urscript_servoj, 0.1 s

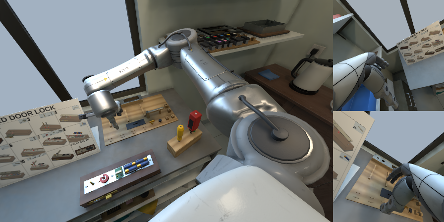R joints 85 46 -88 104 -127 83 -72, 611 -119 152, 0 -1 -100, 91 -42 0, 72, tips 11 7 134, 25 95 135, 7 95 135, -11 44 71. L joints -16 86 59 129 95 -95 32, 405 513 466, 0 0 -100, -100 0 0, 104, tips 9 10 133, 25 -112 135, 7 -113 135, -11 -113 131. Torso joints 723. Base. Head -39 46. Camera 117 -49 663, 54 -44 -72, -63 -78 0
servoj([1.4838, 0.7943, -1.5423, 1.8140, -2.2173, 1.4502, -1.2624]) # right
rq_move(78) # right
set_thumb([0.011, 0.007, 0.134]) # right
set_index([0.025, 0.095, 0.135]) # right
set_middle([0.007, 0.095, 0.135]) # right
set_ring([-0.011, 0.044, 0.071]) # right
servoj([-0.2779, 1.4931, 1.0244, 2.2519, 1.6515, -1.6535, 0.5654]) # left
rq_move(0) # left
set_thumb([0.009, 0.010, 0.133]) # left
set_index([0.025, -0.112, 0.135]) # left
set_middle([0.007, -0.113, 0.135]) # left
set_ring([-0.011, -0.113, 0.131]) # left
set_torso([0.723])
set_base([0.000, 0.000, 0.0000])
set_head([-0.6784, 0.7996])

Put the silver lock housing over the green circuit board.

servoj([1.4580, 0.8141, -1.5513, 1.6647, -2.2363, 1.3055, -1.4164]) # right
rq_move(82) # right
set_thumb([0.011, 0.008, 0.134]) # right
set_index([0.025, 0.094, 0.135]) # right
set_middle([0.006, 0.095, 0.135]) # right
set_base([0.000, 0.000, -0.0003])
